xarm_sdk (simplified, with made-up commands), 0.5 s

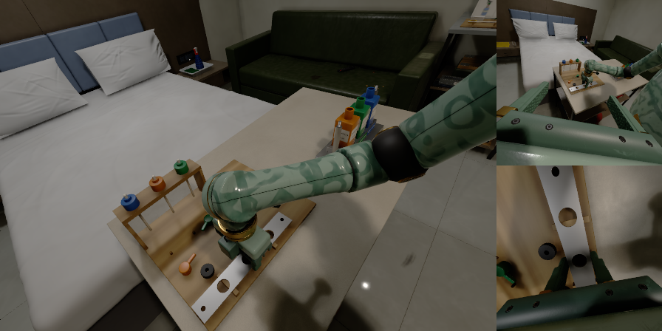R 381 -352 32, 0 0 -100, -65 76 0, 42. L 395 108 425, 14 -93 -35, -99 -13 -6, 110. Base. Camera 350 -117 509, -1 -74 -67, -99 12 -12
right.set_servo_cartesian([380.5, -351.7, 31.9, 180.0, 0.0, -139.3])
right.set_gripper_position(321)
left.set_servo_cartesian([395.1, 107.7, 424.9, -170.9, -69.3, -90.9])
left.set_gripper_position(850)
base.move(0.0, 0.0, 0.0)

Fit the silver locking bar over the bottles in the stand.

right.set_servo_cartesian([379.0, -352.3, 64.5, 180.0, 0.1, -139.4])
right.set_gripper_position(9)
left.set_servo_cartesian([395.0, 107.9, 424.9, -170.8, -69.3, -90.9])
